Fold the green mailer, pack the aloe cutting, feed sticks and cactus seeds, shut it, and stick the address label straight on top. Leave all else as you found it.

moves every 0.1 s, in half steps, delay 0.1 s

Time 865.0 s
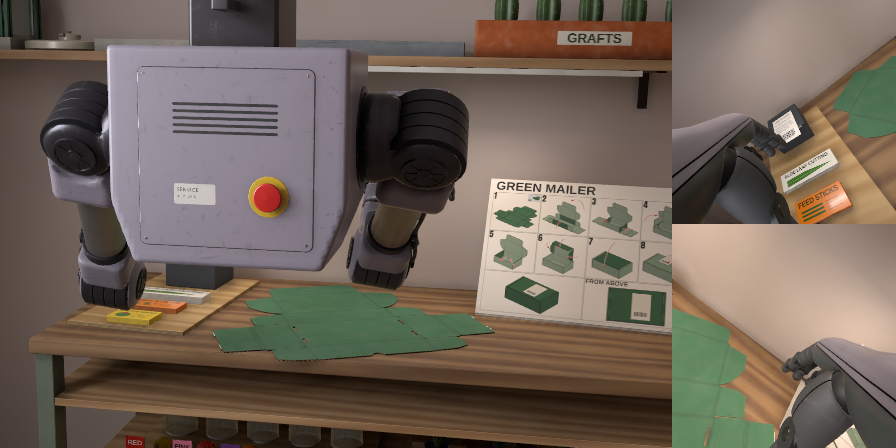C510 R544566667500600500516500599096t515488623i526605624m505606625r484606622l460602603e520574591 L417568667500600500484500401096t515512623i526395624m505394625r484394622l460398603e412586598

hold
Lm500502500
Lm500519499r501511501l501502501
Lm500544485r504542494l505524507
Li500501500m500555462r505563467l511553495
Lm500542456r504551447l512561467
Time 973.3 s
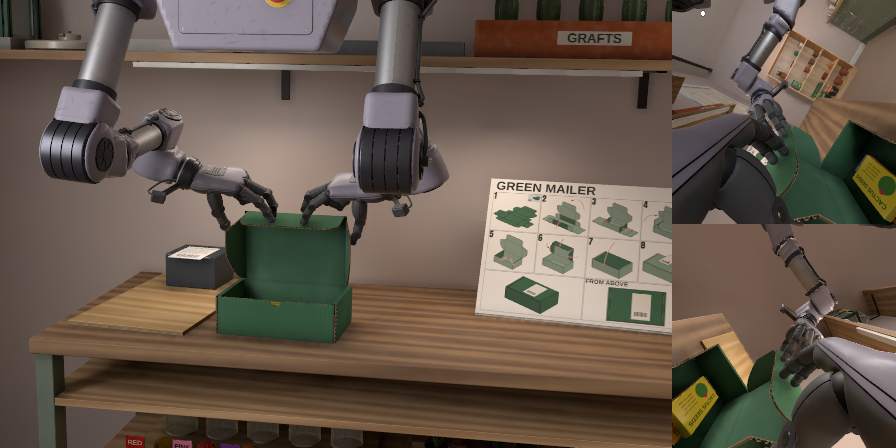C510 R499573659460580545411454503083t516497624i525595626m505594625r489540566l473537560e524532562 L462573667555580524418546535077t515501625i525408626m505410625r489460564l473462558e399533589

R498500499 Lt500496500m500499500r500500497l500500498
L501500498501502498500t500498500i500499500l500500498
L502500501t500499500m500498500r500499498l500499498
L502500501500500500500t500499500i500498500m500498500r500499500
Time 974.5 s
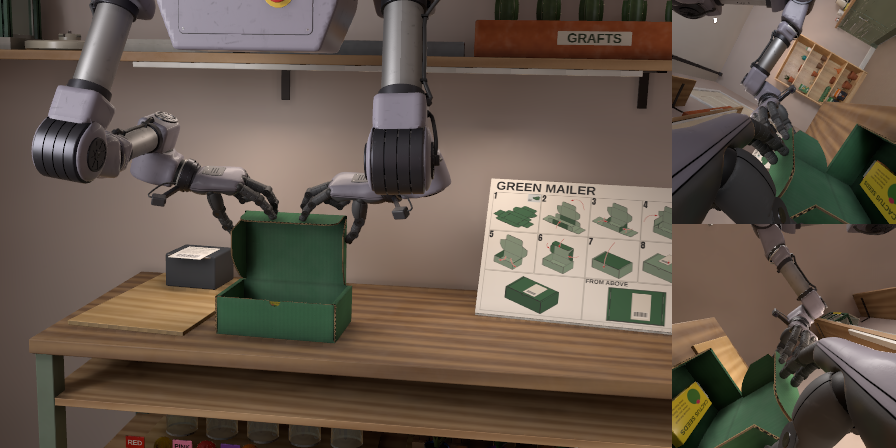C510 R499573659458579546413451506080t515500624i525595626m505594625r489540566l473537560e526532561 L463573667557578523420549534081t515503624i525407626m505408625r489460564l473462557e397533590

R506494527488548532500 L500498509489500475500
R506494527489550534500 L499498508490500474500
R506498520490548528500t500503501 L499498508492504479500
R509502515489546519500 L498498505492506483500
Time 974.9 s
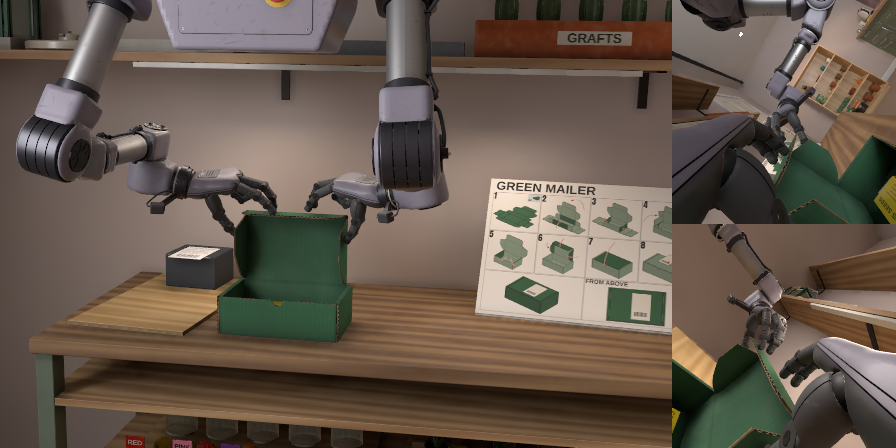C510 R501572664458573553434435538079t514500625i525595626m505594625r489540566l473537560e525528555 L463572668570569518429564530082t514504624i525407626m505408625r489460564l473462558e389533597

R508504512489544515500t501502500 L495498502493506486500r500500501l500500501
R508504512490544513500 L495498502493506486500
R501508512486522502500t502501500 L496500500496506489500
R494512508478494495500 L499500497500506496500
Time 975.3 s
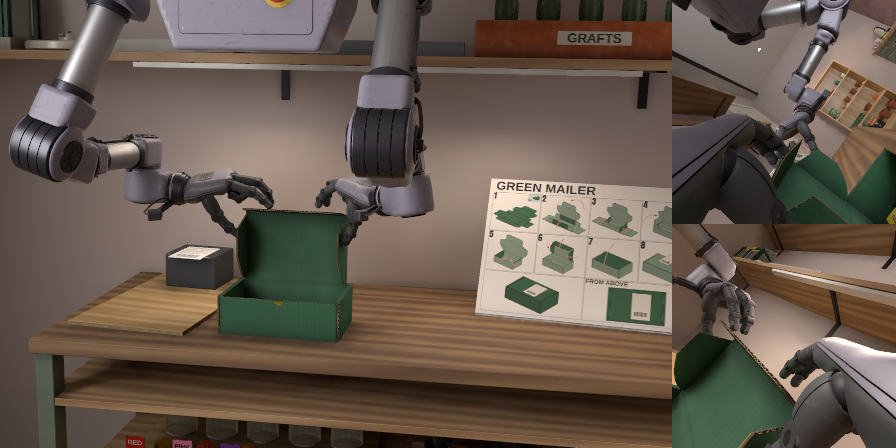C510 R503573667467575558457434561079t514501625i525595626m505594625r489540566l473537560e513525553 L462571668577562511437572530081t514504624i525407626m505408625r489460565l473462559e386533602

R492514507475480491500t503500500 L502500496501506498500
R492516503474478489500 L501502494500506500500
R488518488484472493500 L495508482503518503500
R486518472495464498500t502501500 L491516467506534505500
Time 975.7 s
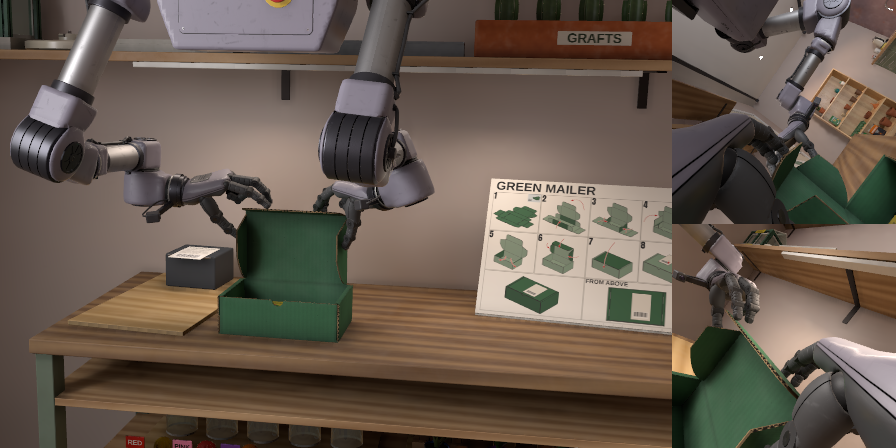C510 R501576667466585540444448564081t515499624i525595626m505594625r489540566l473537560e509529561 L461572667578562507439572534082t514504624i525407626m505408625r489460565l473462559e387534603

R489524460502464501500 L493526453516538509500
R484532458506468501500 L491534446527534514500i500499500
R485534460507474499500 L494544440539516515500
R488536464504478495500 L498556440550494511500
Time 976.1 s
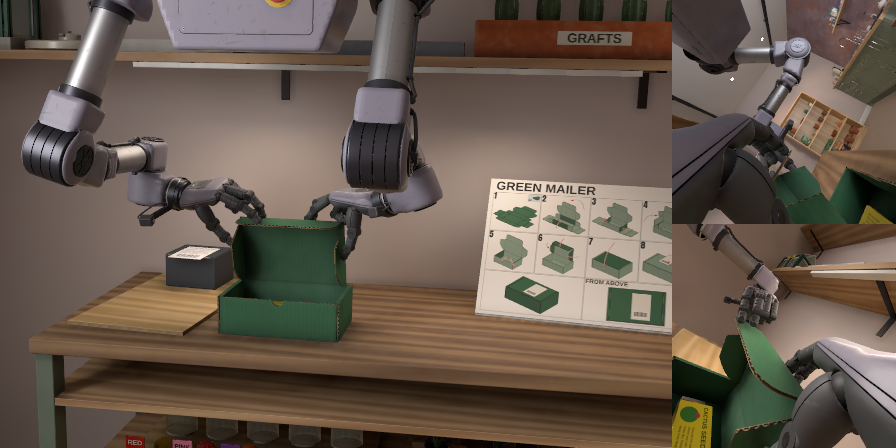C510 R498581659458585532429447547082t516498624i525596626m505594625r489540566l473537560e519530560 L459578657573568499445560558081t515503624i525406626m505408625r489460565l473462559e393535598

R489536466504482495500t501503501i500498500 L504564443552480510500
R490532474506486496500 L506566452548472510500t501498501
R496520485t501504501 L506544472532478508500i500501500
R498508495
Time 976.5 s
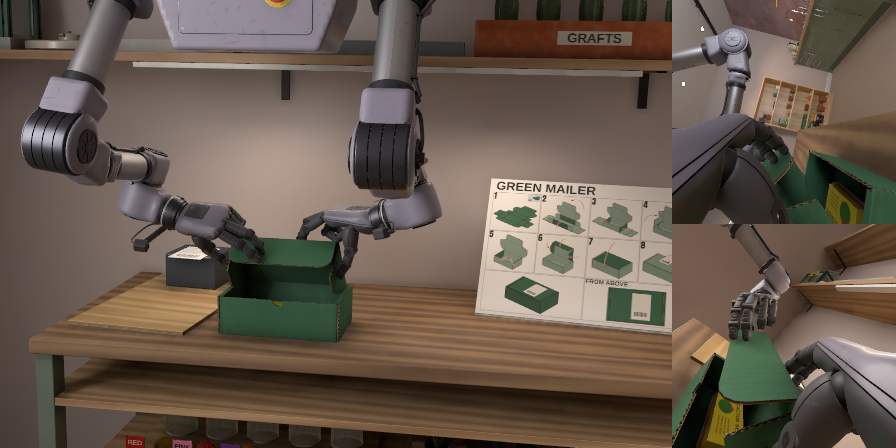C510 R496589652457585531422448536082t515497624i525594625m505594625r489540566l473537560e519530559 L460591647565568534432533565083t514505624i525406626m505407625r489460565l473462559e400527579

R499502502500500500500 Lt501495501
R499500502t501504501 L500502500t501493501i500502500m500502500r500500499l500500499
R500500500500498500500t500503501i500501500m500502500 Lm500503500r500500498l500500498
R510504507497482492500t500499501i501505500m500505500 L503510497506486505500t500498500i500501500m500501500r500500499l500500499
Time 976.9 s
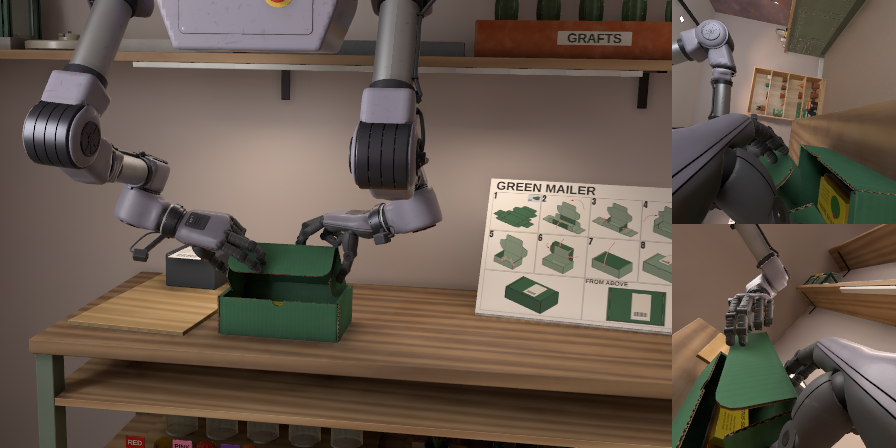C510 R496589652457585530422448535082t516498624i525594625m505594625r489540566l473537560e520530560 L460592647564567537430530565081t515503624i525407626m505407625r489460565l473462558e400526578

R524508515492464483500t500495500i501507500m500509500 L505518494515468511500t500502500i500499500m500499500r500500501l500500501
R522510510493470486500t500494499i501509499 L499524493517464512500t500503500i500498500
R510512498496488494500t500495499 L489524495515472511500t500503500i500497500m500498500
R499510488 L487520494513482510500t500502500i500497500
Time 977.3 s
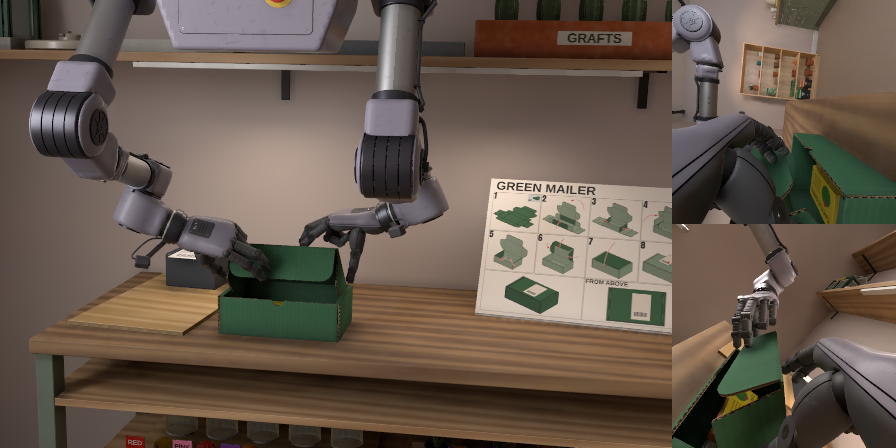C510 R500591654460589520413456522096t515492624i526605624m505603626r489540566l473537560e522535568 L459596646550567555417520552084t514504624i525406626m505404625r489460565l473462559e406520568

R497510488497500497500 L495514498512490508500t500503500i500497500m500499500
R500508491498500495500i500499500 L502512501510492507500t500501500
R499508493499498493500i500497501 L504512502508494506500
R499512488499498493500 L502512501505498504500m500500501
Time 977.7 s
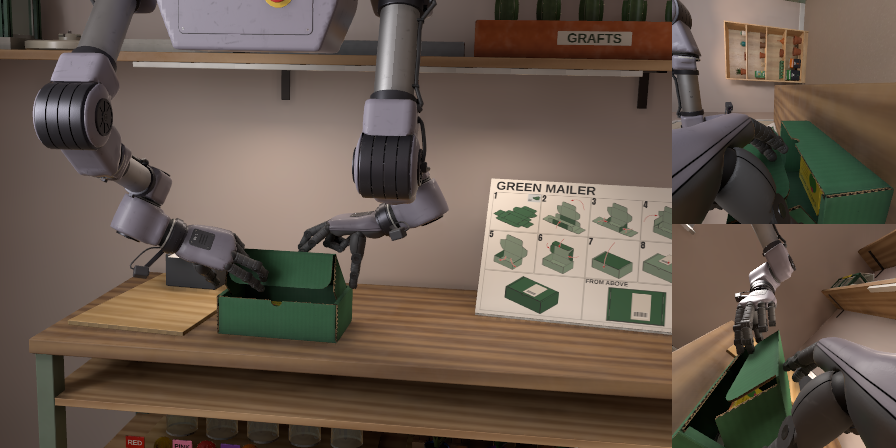C510 R500592651461590518412458523096t515490624i526607624m505604625r489540566l473537560e520534567 L458599646542564564412510546089t514507624i525403626m505403625r489460565l473462559e409518566

R495516487498500490500i500495502 L498512499502502501500
R498518486498500490500 L498510499500506500500
R497518488498498490500i499494502 L496506498500510504500m500502500
R499512493i499494502
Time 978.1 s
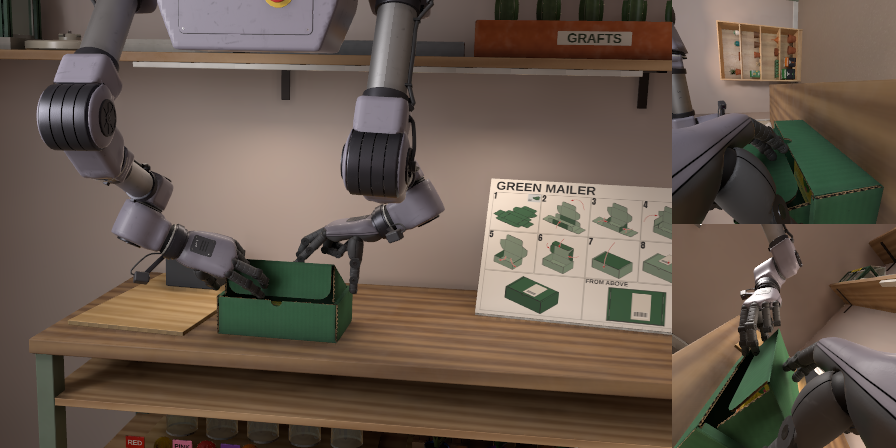C510 R499596649467593517410463523096t515490624i526606624m505604625r489540566l473537560e515533566 L457601646543564564414508550089t514506624i525403626m505401625r489460565l473462559e409519567

hold
Ri499494502 Lm500503500
Ri499494502
Ri499493502 L500498500t501499500r500500501
R501506494500502496500 L494496489t501495500i500503500m500505500
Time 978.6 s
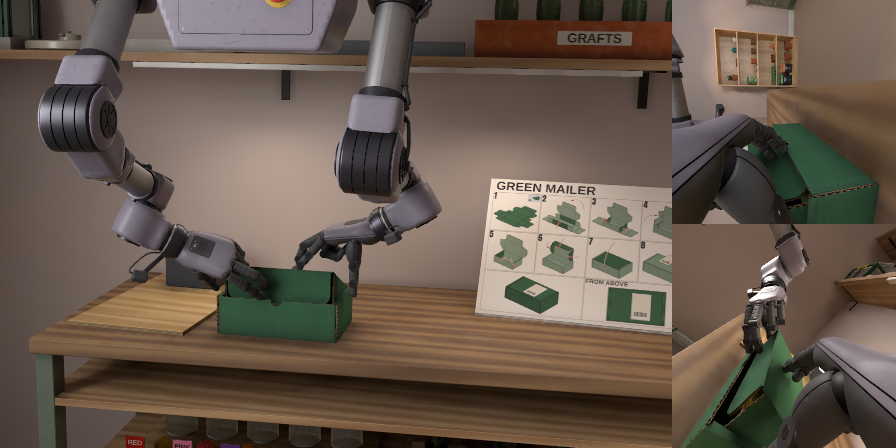C510 R499596648468593516409465523096t515490624i526605625m505604625r489540566l473537560e515533566 L457601646543564563415507551089t514506624i525403626m505402625r489460565l473462559e409520567

R500510489 L487492475t501492500i499507500m500508500
R499514487498502495500 L470484478484494491500t500490500i499510500m500511500
R499516487499500493500 L457478494465488480500t500490500i499510500m500511500
R496518489500500491500 L449476510457486474500t500489500i499510500m500511500
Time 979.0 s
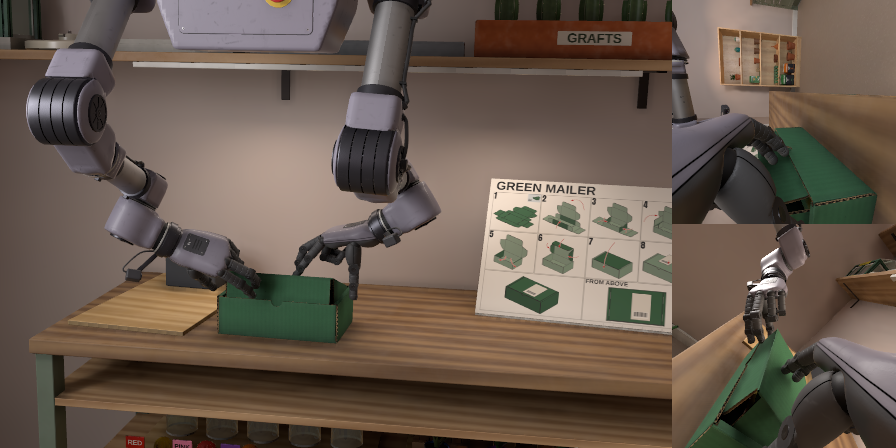C510 R499598646471594516409468525096t515490624i526602625m505604625r489540566l473537560e512532565 L453599642544567559413515548071t515497624i524411626m505412625r489460566l473462559e397516567

R496520489499500493500 L451476517453484472500t500489500i499510500m500511500
R498520490497500492500 L452478520453484472500t500489500i499510500m500511500
R499518493497500492500i500498501 L452480524454484471500t500490500i499511500m500511500
R498516495499500493500 L450480524454484471500t500490500i499511500m500510500
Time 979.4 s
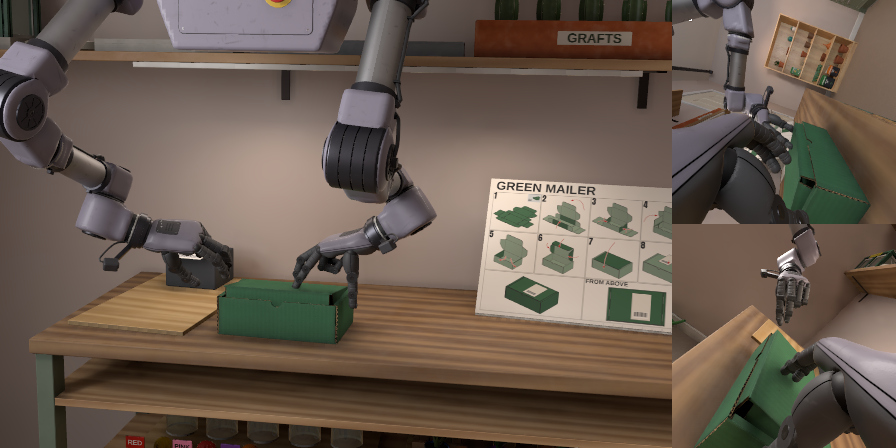C510 R498603644476596515407473525096t515490624i525601626m505604625r489540566l473537560e509531565 L442594645553575539415547526044t515484625i523424626m505425625r489460566l473462559e373514580

R500516496i500499500 L452480524454484471500t500490500i499506500m500505500
R499514497 L468482538467478472500t500501500m500501500
R501512498i500501499 L491484555484472473500t500495499i500506499m500504499r500500499
Ri500503499 L503486563494470473500t500499500i500503500m500502500r500501500
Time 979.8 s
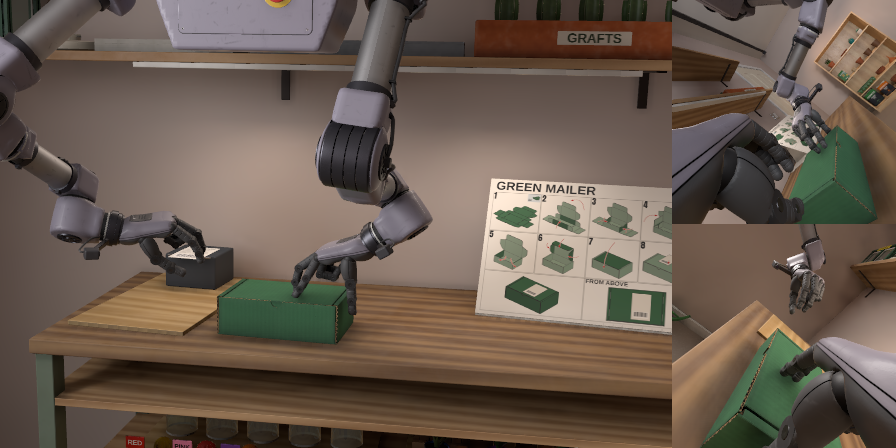C510 R498605643478596515407475525095t515490624i525599627m505604625r489540566l473537560e508531565 L434589652564572527426568497030t515477625i522432626m505432625r489460566l473462559e363514591

Rt500502501i500504499m500499500 L504486565496468474500t500497499i500503499
R503486499t500506501i500500499m500496500 L501484566494466473500t500491498i500504499m500504499r500500498l500500499
R507464499t500509501i500496500m500493500 L502484564494466473500t500498500i500499500m500499500r500499500l500500501
R508446506501498503500t500511500i499492500m500490500 L502486554497472477500t500498500i500501500m500501500l500500501
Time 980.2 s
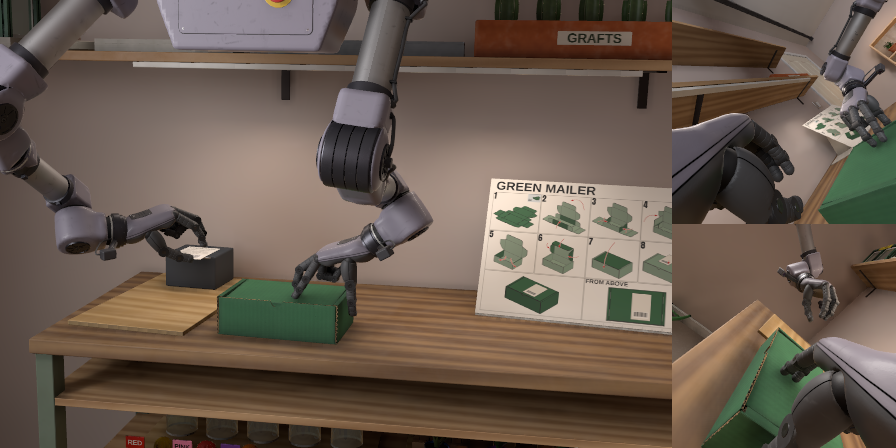C510 R499603643478596515406475525092t515493625i525600626m505601625r489540566l473537560e508531564 L435585667569560540445580477019t515470623i522437625m505436625r489460565l473462559e367519595

R506442516501494512500i499491500m500489500 L504490539498480484500t500503502i500497501m500498501r500500501
R500458535503488523500i499491500m500489500 L503496523500488491500i500498500
R496478553504484535500t499502498i499491499m500489500 Lt500501500
R491490564506482540500t499505500i499491500m500489500
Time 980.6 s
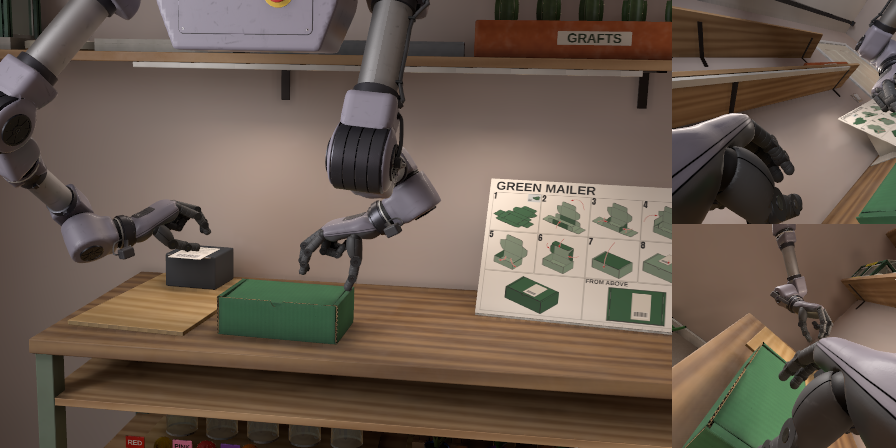C510 R499593648466593515409463519069t516504625i524589626m505588625r489540566l473537560e518535569 L435583675570553549457585470023t515472625i522435625m505435625r489460566l473462560e370521596

R491492564507480543500t500509500i499491500m500489500
R493494554506484536500t500511500i499490500m500489500
R497496540504490526500t500510500i499489500m500489500
R497498521502494516500t500510500i499489500m500489500
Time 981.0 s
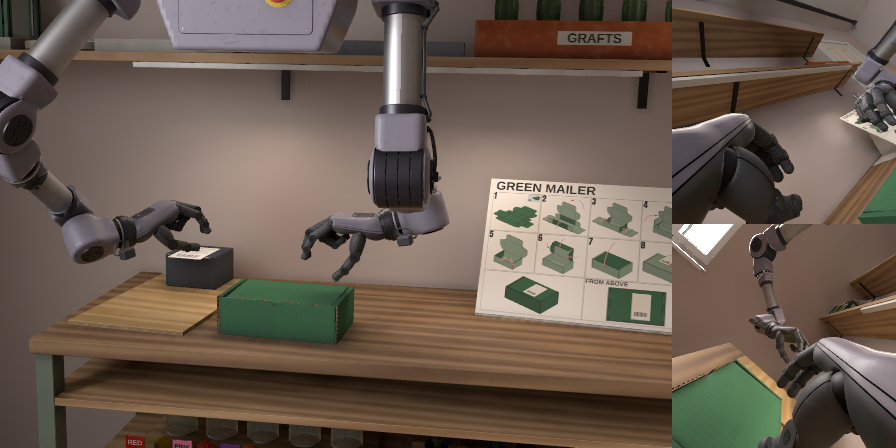C510 R496591660442581513419441506050t515512625i523578626m505576626r489540566l473537560e528540582 L435583675570553549457585470023t515472624i522434625m505435625r489460566l473462560e370521595

R499500508t500510500i499489500m500489500
Rt500511500i499493500m500494500
R500500500t500511500i499493500m500495500
Rt500501499i500497499m500498499
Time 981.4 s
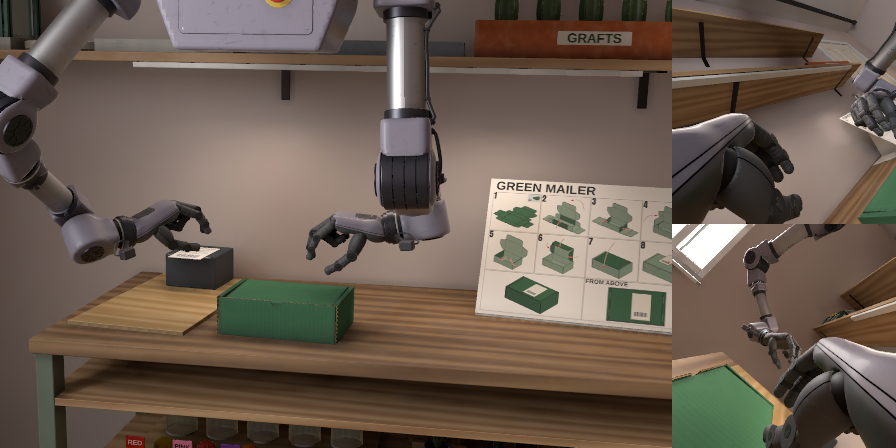C510 R496591663436576511424436504023t515525625i522565626m505563626r489540566l473537560e530541586 L435583675570553549457585470023t515472624i522434625m505435625r489460566l473462560e370521595

Rt501506498i499493498m500495498r500500499l500500499
Rt500502500i500499500m500499500r500500499l500501500
Rr500500499l500501500 L499500502 B500499502
Rt499502501r500500501l500500501 L500500504500502500500 B499498504
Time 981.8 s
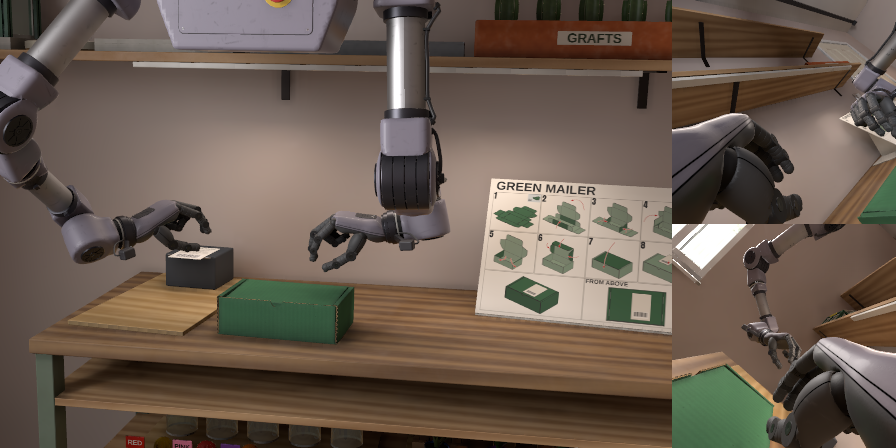C510 R496591663436576511424436504014t515531624i522560625m505559625r489540565l473538559e530541586 L435583675570553549457585470023t515472624i522434625m505435625r489460566l473462560e370521595

Rt500504499i500498499m500499499r500500501l500499500 L499500506 B499496505
Rt500502500i500500499m500501500 L499500506500504500500 B499496507
Rm500501500 L500500509500504500500 B499495509
Ri500501501 L498498514500504500500 B498494511
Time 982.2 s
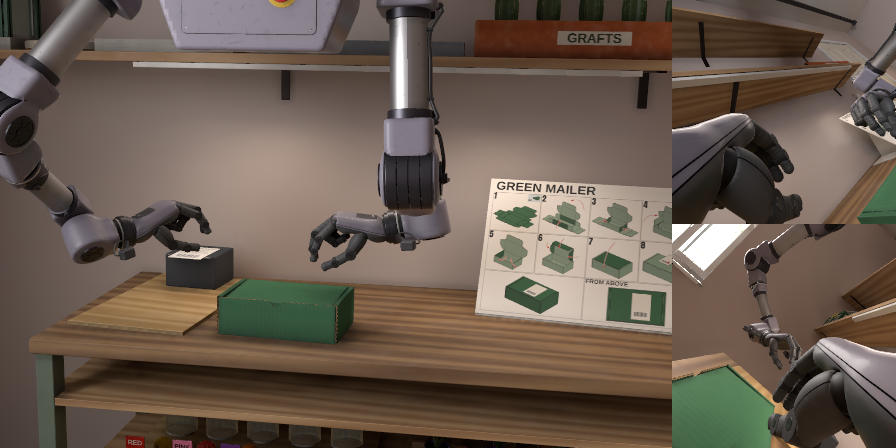C510 R496591662436576510423436502011t515533624i522560625m505560625r489540566l473537559e532541587 L436583675570553548457585470023t515472624i522434625m505435625r489460566l473462560e371522594

L500500515500504500500 B498493512
L500502515500506500500 B498492514
L499500517500506500500 B497491516
L499500517500506500500 B497490517
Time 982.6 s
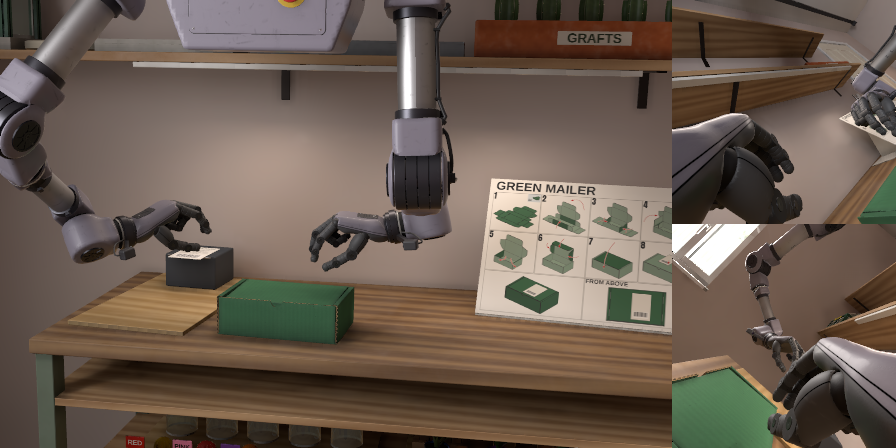C510 R497591662436576508423436500013t515533624i522561626m505561625r489540566l473537559e535541588 L435583675570553549457585470023t515472624i522434625m505435625r489460566l473462560e374523593

L499500517500508500500 B497490518
L498500523500508500500 B497489520
L498500523499508502500 B497489521
L498500523500508500500 B497488521
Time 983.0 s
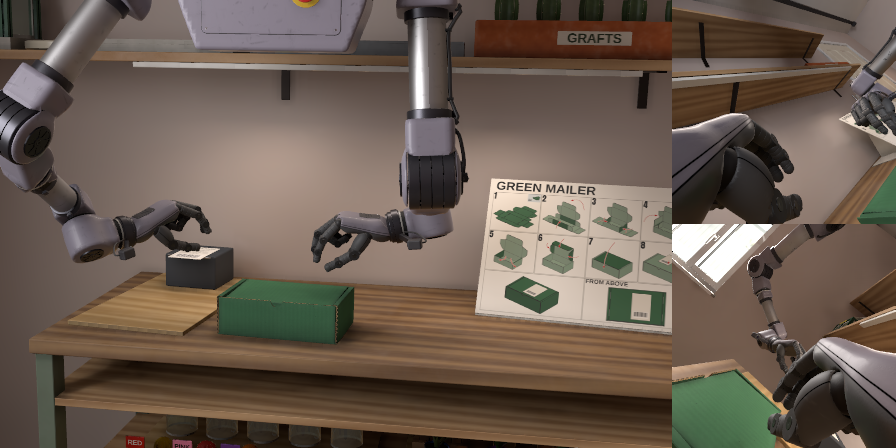C510 R498591661436576505423436496012t515533624i522561626m505561625r489540566l473537559e540541589 L435583675570553549457585470023t515472624i522434625m505435625r489460566l473462560e379525589

L500500524500508500500 B496487522
L499500526500508500500 B496487523
L499500526500510500500 B496487524
L497500525500510500500 B497487523
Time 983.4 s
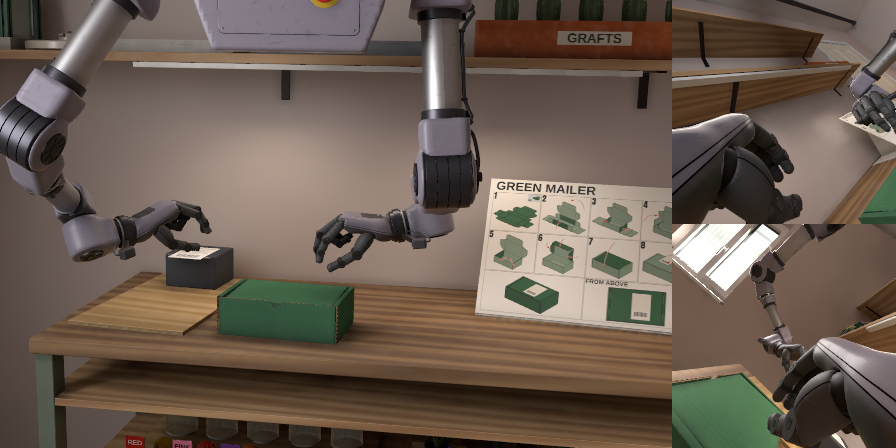C510 R499591660436576499424436490012t515533624i522561626m505561625r489540566l473537559e548541592 L435583675570553549457585470023t515472624i522434625m505435625r489460566l473462560e387528586

L497500525500510500500 B497486523
L499500526500508500500 B496486524
L499500526500508500500 B496487524
L497500525500510500500 B496487523
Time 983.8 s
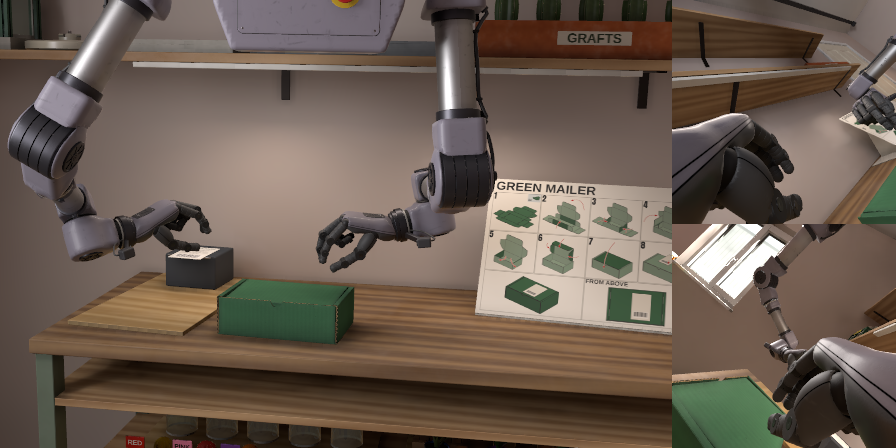C510 R501591660436576495425436485012t515533624i522561626m505561625r489540566l473537559e552541594 L435583675570553549457585470023t515472624i522434625m505435625r489460566l473462560e393530584

L497500527499510502500 B497487523
L500500524499508502500 B497487523
L499500522500508500500 B497488522
L496500523500508500500 B496489520
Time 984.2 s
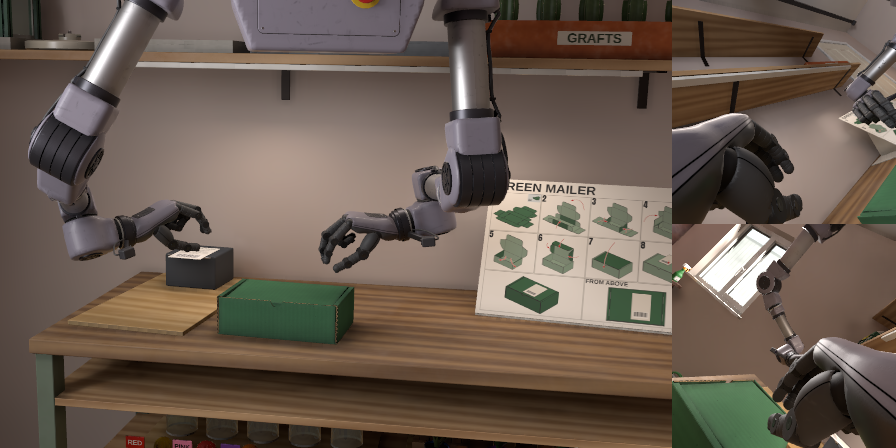C510 R502591659436576490426436479012t515533624i522561626m505561625r489540566l473537559e560541598 L435583675569553549456585470023t515472624i522434625m505435625r489460566l473462560e402532583

L498500523500508500500 B496489519
L500500520500506500500 B497490519
L499500517500506500500 B498490517
L496500518500506500500 B498491516
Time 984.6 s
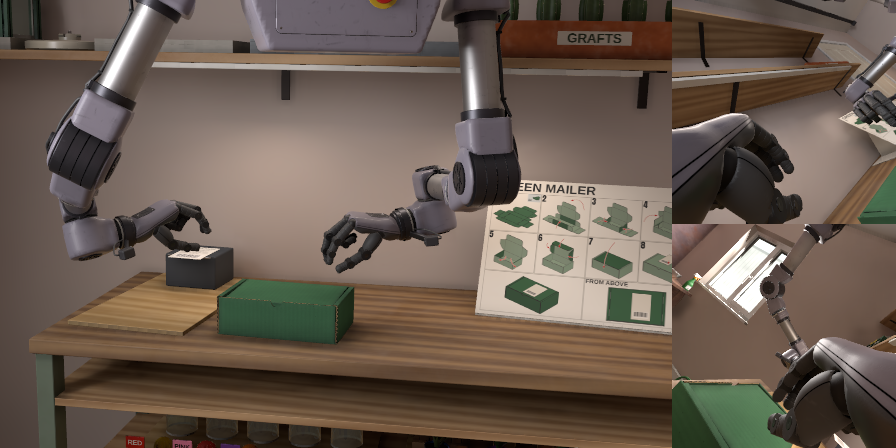C510 R504591658437576487428436475012t515533624i522561626m505561625r489540566l473537559e564541601 L435583675569553549457585470023t515472624i522434625m505435625r489460566l473462560e408534584

L500500515500506500500 B498492514
L499500513500506500500 B498493513
L500500511500504500500 B498494511
L500500511 B498495509
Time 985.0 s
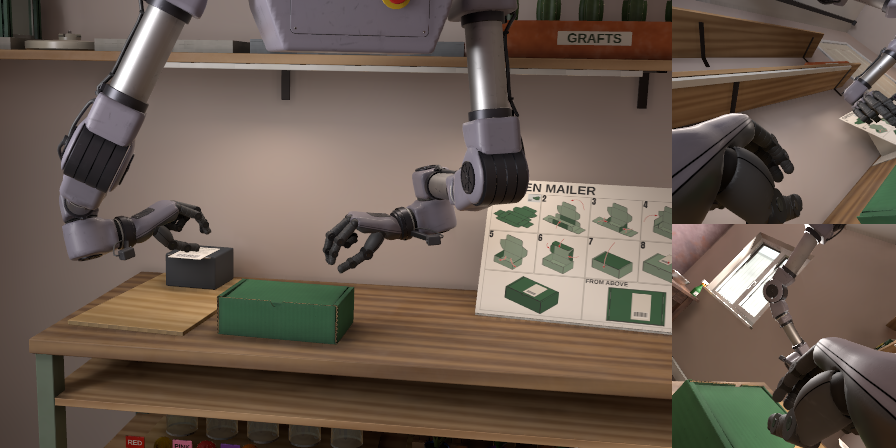C510 R504591658437576484429436472012t515533624i522561626m505561625r489540566l473537559e567541603 L435583675570553549457585470023t515472624i522434625m505435625r489460566l473462560e413535585

L499500506500502500500 B499496507
L498500505500504500500 B499497505
B499498503
L499500502
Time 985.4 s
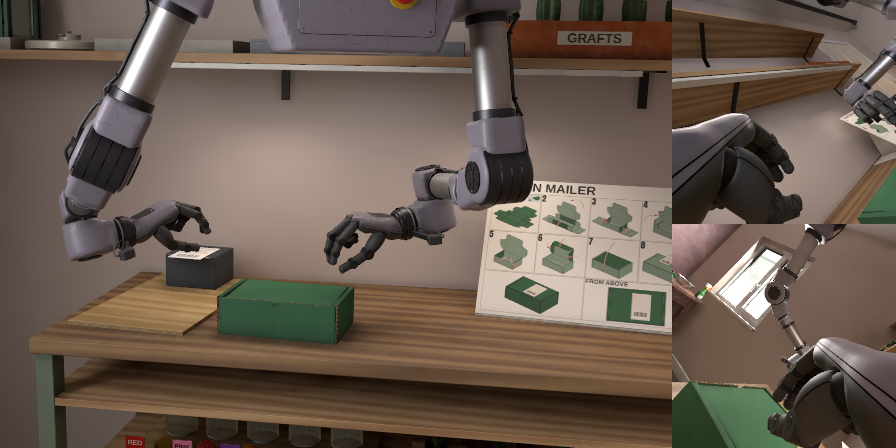C510 R505591658438576483429436470012t515533624i522561626m505561625r489540566l473537559e569541604 L435583675570553549457585470023t515472624i522434625m505435625r489460566l473462560e414535585

hold
hold
L492506514500490500500
L483514528500478500500
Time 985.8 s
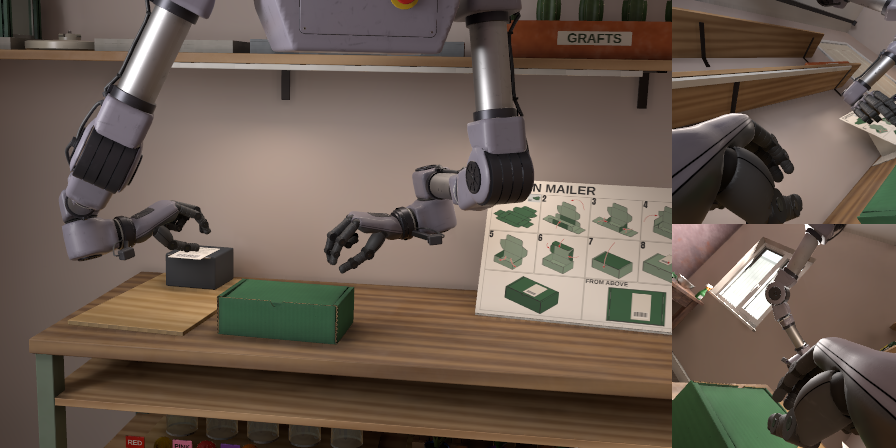C510 R505591658438576483429436470012t515533624i522561626m505561625r489540566l473537559e569541604 L435584675569553549457585470023t515472624i522434625m505435625r489460566l473462560e414535585

L475520541500466500500
L468524551500458500500
L466526557500454500500
L466526557499454502500
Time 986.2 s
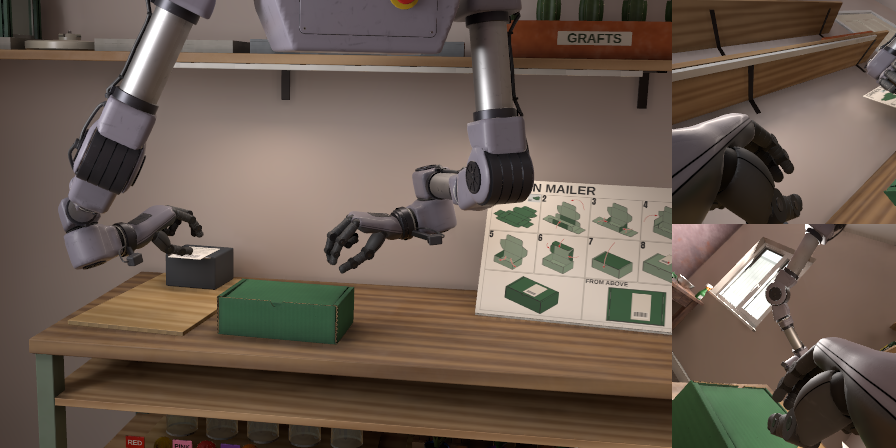C510 R505591658438576483429436470012t515533624i522561626m505561625r489540566l473537559e569541604 L428588685554552566467585459023t515472624i522434625m505435625r489460566l473462560e416536588

L468526558499454502500
L468526556500454500500
L473520545500462500500
L482514531499474502500
